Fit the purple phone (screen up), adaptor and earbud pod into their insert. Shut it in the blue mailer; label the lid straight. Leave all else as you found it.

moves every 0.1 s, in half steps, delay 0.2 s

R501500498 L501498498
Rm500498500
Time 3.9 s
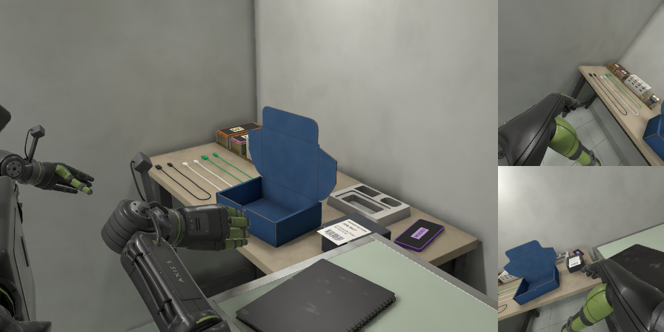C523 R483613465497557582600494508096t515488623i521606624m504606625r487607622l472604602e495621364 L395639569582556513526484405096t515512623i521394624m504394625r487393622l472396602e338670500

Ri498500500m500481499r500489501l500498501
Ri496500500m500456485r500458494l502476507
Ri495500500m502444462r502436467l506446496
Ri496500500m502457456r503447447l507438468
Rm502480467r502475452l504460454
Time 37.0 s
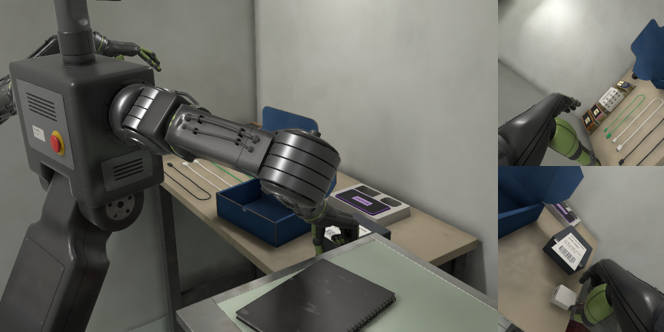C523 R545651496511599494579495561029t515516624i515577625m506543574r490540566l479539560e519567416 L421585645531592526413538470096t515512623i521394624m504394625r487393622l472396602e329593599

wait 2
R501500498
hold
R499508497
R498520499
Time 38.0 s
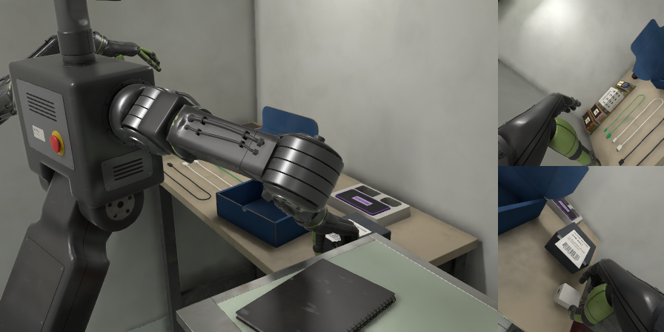C523 R546656496511599494579495561029t515516624i515577625m506543574r490540566l479539560e521569418 L421585645531592526413538470096t515512623i521394624m504394625r487393622l472396602e329593599

R501520498
R501518498
R500514500
R500506500
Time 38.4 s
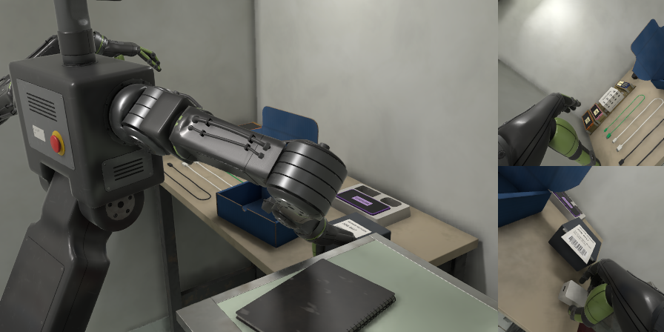C523 R546662496512599494579494561029t515516624i515577625m506543574r490540566l479539560e522572419 L421585645531592526413538470096t515512623i521394624m504394625r487393622l472396602e329593599

hold
hold
Rt500512500i500489500
hold
Rt500511500i500489500
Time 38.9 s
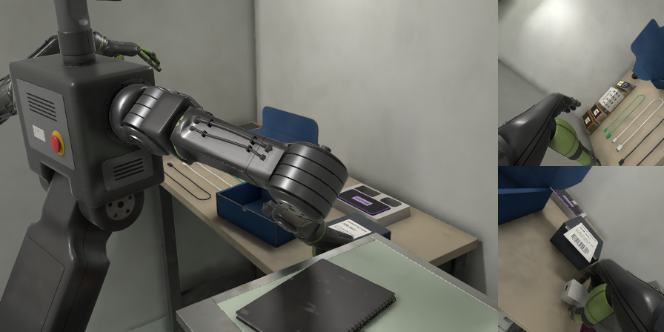C523 R546663496512599494579494561029t515516624i515577625m506543574r490540566l479539560e523573420 L421585645531592526413538470096t515512623i521394624m504394625r487393622l472396602e329593599

Rt500503499i500497499
Rt501510497i502489497m500500497r500500497l500500498
Rt502518494i503482494
Rm500500497r500500497l501500497
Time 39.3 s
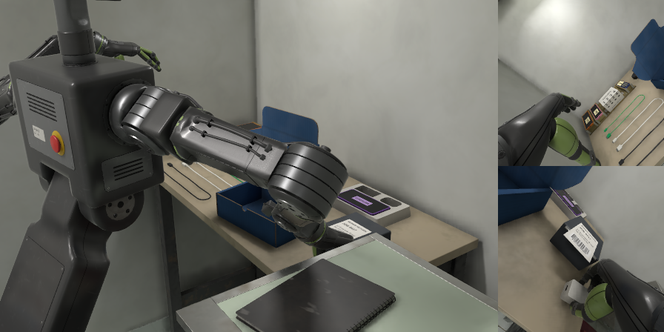C523 R546663496512599494579494561019t515523625i515571626m507543574r490540566l479539560e523573420 L421585645531592526413538470096t515512623i521394624m504394625r487393622l472396602e329593599

Rt502520495i502481495m500500497r500500497l501501497
Rt501520495m500500497r500500497
Rm500500497r500500497l500500498
Rm500500497r500500497l500500498
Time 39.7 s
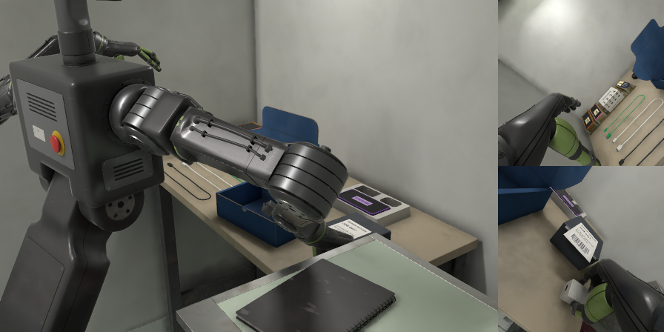C523 R546663496512599494579494561018t515524624i516569625m507543570r490540562l479539556e523573420 L421585645531592526413538470096t515512623i521394624m504394625r487393622l472396602e329593599

hold
Rt502519495m500500497r500501497l500501498
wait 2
R500478500499498502500m500501498r499501499l500501499
R502454501499496502500
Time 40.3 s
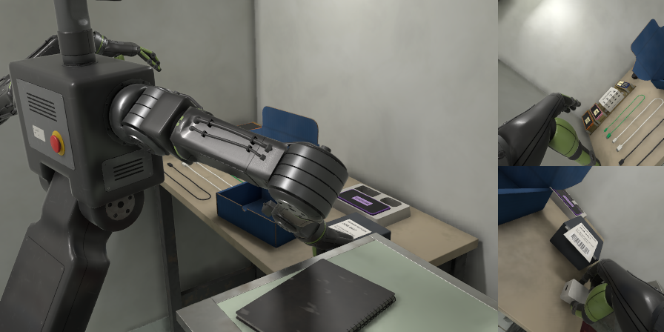C523 R546663496512599494579494561017t515524624i516570625m507544565r491541557l479540553e523573420 L421585645531592526413538470096t515512623i521394624m504394625r487393622l472396602e329593599

R507428505503488503500
R511408509505482509500m500501499r500502499l500501499
R524400521508480512500
R536406534509484510500
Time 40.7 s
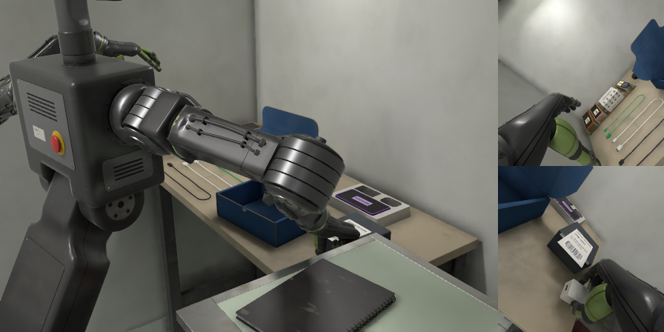C523 R546655497510599495576496565018t515524624i516570625m507545563r490541557l478541552e520568417 L421585645531592526413538470096t515512623i521394624m504394625r487393622l472396602e329593599

R553422550509502504500
R565440559509522499500
R569452554507538494500
R570454546507548488500e545540553
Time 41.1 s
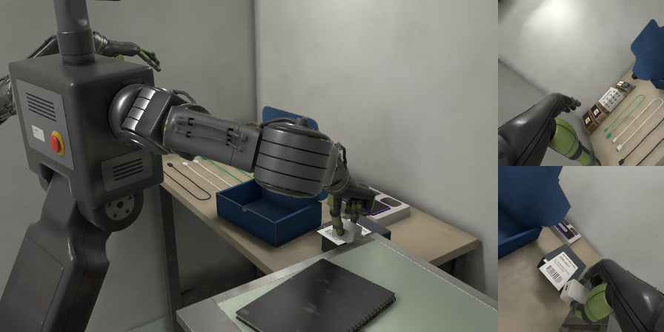C523 R554635504505600501571496570018t515524624i516570625m507545562r490543556l478542551e518564415 L421585644531592526413538470096t515512623i521394624m504394625r487393622l472396602e329593599

R570452541506552485500e547532560
R567454538504548484500e546530568
R553462530502532490500
R537472521500514494500
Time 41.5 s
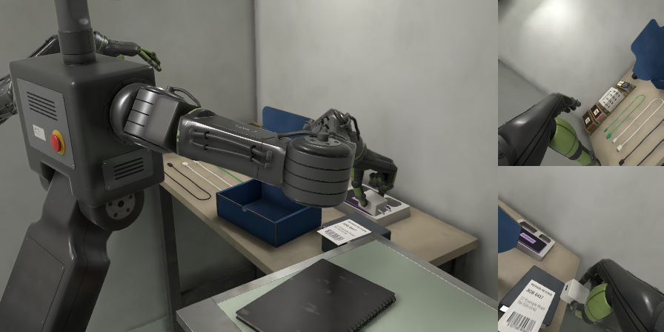C523 R570625515512599504589487544018t515524624i516570625m507545562r490543556l478542551e528572426 L421585645531592526413538470096t515512623i521394624m504394625r487393622l472396602e329593599

R520484510
R504496500501502498500
hold
R499498497
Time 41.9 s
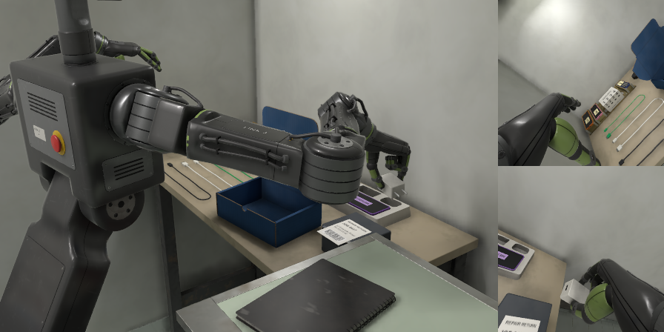C523 R578619520518598502594482530018t515524624i516570625m507545562r490543556l478542551e533575435 L421585645531592526413538470096t515512623i521394624m504394625r487393622l472396602e329593599

B500500501
B503499509
B509496523
B515494539
